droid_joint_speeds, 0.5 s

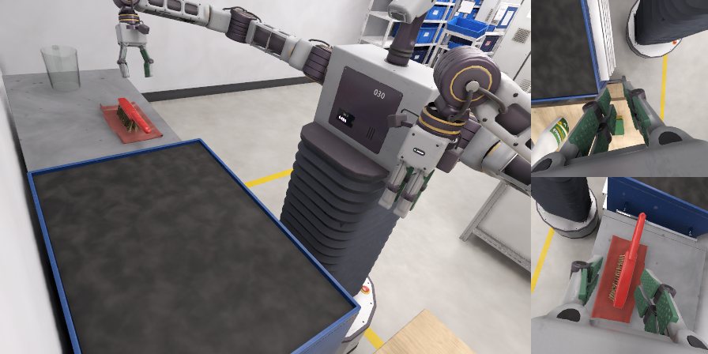R joints 109 74 -101 66 -64 99 -94, 567 -577 1080, 5 40 -91, 100 -1 5, 64. L joints 108 77 -76 124 111 -113 -28, 396 326 1166, 1 0 -100, -98 -19 -1, 23. Torso joints 316. Camera 912 521 1512, -55 -60 -58, -80 58 16

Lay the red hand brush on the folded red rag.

[0.01, 0.09, 0.09, 0.17, -0.03, 0.05, 0.11, 0.43, -0.01, 0.00, -0.01, 0.01, -0.01, 0.01, 0.00, 0.79, 0.005]
